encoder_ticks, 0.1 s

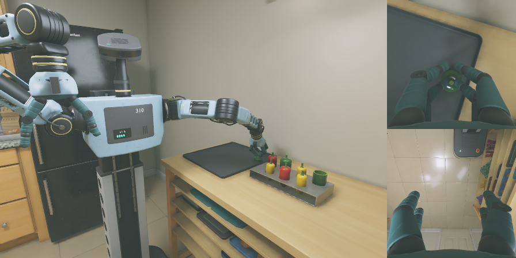R joints -11 133 39 106 -43 95 128, 381 -250 1219, 0 0 -100, 0 100 0, 112, tips 19 -66 131, 19 66 131, -19 66 131, -19 -66 131. L joints 95 14 109 96 89 39 -93, 239 712 911, -14 48 -87, 96 28 0, 6, tips 18 11 131, 19 -11 131, -19 -12 131, -19 13 131. Torso joints 710. Base. Camera 906 -276 1330, -78 58 -23, 60 80 -1
1920,3567,2489,3259,1561,3130,3509,112,19,-66,131,19,66,131,-19,66,131,-19,-66,131,3123,2202,3292,3138,3061,2496,995,6,18,11,131,19,-11,131,-19,-12,131,-19,13,131,710,0,0,2048

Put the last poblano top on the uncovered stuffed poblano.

1920,3567,2489,3259,1561,3130,3509,112,19,-66,131,19,66,131,-19,66,131,-19,-66,131,3124,2203,3292,3138,3060,2496,995,0,18,6,131,19,-5,131,-19,-7,131,-19,8,131,710,0,0,2048
